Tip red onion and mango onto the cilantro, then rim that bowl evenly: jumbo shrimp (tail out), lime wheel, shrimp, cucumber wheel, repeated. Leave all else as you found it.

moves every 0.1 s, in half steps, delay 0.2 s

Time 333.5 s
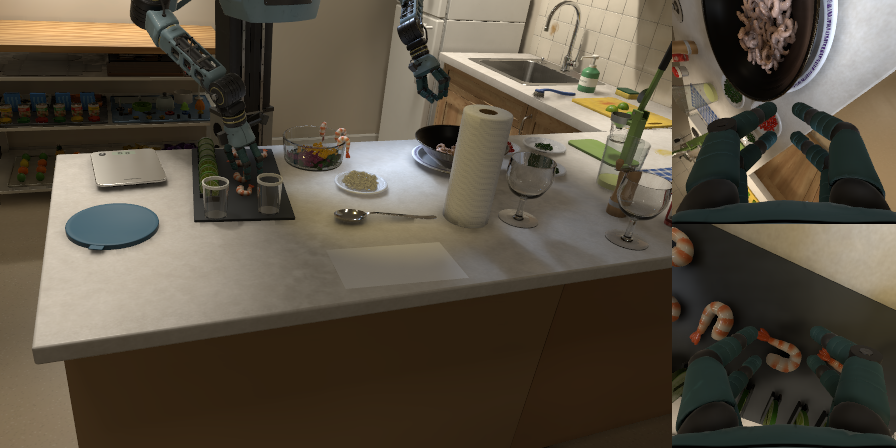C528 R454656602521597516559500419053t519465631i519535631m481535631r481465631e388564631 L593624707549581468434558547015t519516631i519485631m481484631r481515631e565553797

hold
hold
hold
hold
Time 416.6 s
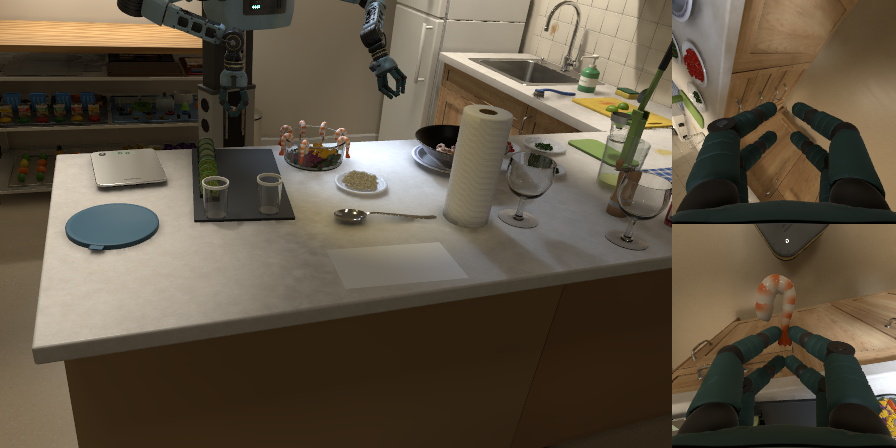C528 R430646698500600500599500515004t518490631i519511631m481507630r481495630e358566699 L568640775549581468434558547015t519516631i519485631m481484631r481515631e540570865

R499448502e503450499 L499450502e501452498
R499454502e503454499 L499454502e501454498
R499452502e503454499 L499450502e501454498
R497456501e503456499 L499454502e501456498
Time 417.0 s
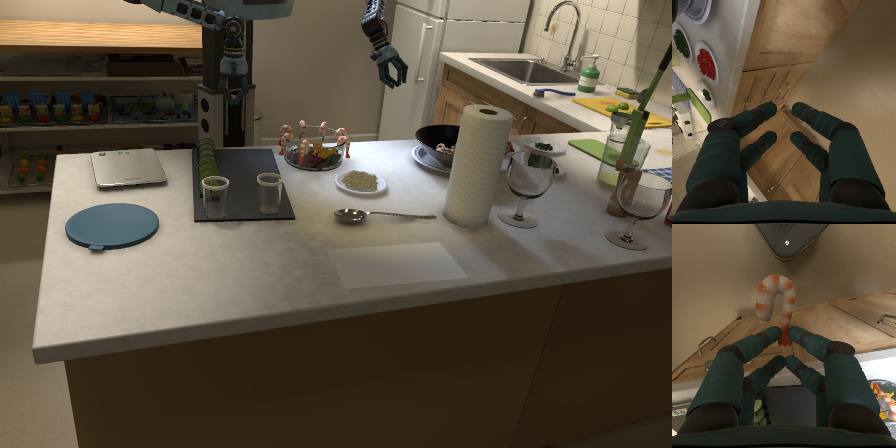C528 R431636698500600500599500515004t518490631i519511631m481507630r481495630e357558699 L568631775549581468434558547015t519516631i519485631m481484631r481515631e540561865

R497458501e503458499 L497458501e501458498
R497468501e505460498 L497468501e501462494
R499482502
hold
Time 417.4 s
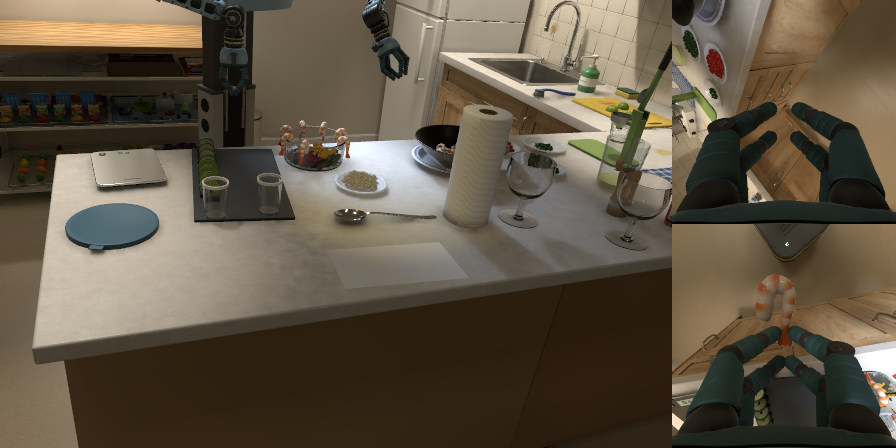C528 R430630698500600500599500515004t518490631i519511631m481507630r481495630e358550699 L568624775549581468434558547015t519516631i519485631m481484631r481515631e540554865

hold
L499498502
hold
hold
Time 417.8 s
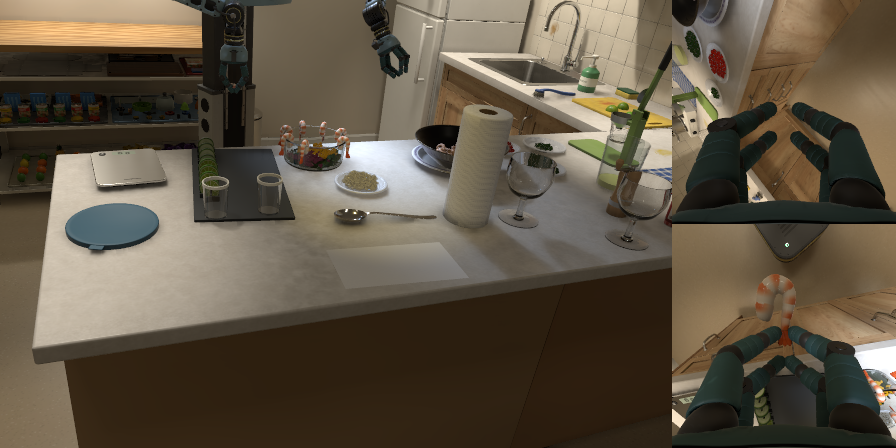C528 R431629698500600500599500515004t518490631i519511631m481507630r481495630e358549699 L568623775549581468434558547015t519516631i519485631m481484631r481515631e540553865

hold
B504498500
B512494500
B522490500
B532486500
